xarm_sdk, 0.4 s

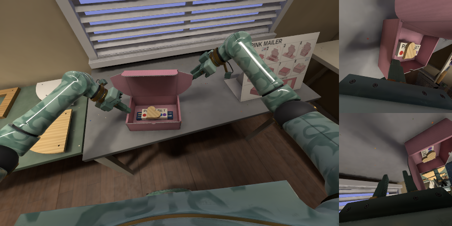R 618 -167 173, 25 58 -77, -91 41 2, 39. L 501 148 94, -4 -58 -81, -7 -81 58, 0. Base. Head -6 56. Camera 150 -8 564, 56 -6 -83, -11 -99 0
right.set_servo_cartesian([617.9, -166.7, 172.5, 178.8, 39.3, -115.3])
right.set_gripper_position(303)
left.set_servo_cartesian([500.6, 147.9, 94.3, 144.6, -0.4, -4.4])
left.set_gripper_position(0)
base.move(0.0, 0.0, 0.0)
head.move(-6.1, 56.0)

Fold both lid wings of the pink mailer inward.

right.set_servo_cartesian([612.7, -165.2, 172.1, 178.8, 39.4, -115.0])
left.set_servo_cartesian([500.0, 147.5, 88.2, 145.0, -0.2, -4.4])
base.move(0.2, 0.0, 0.0)
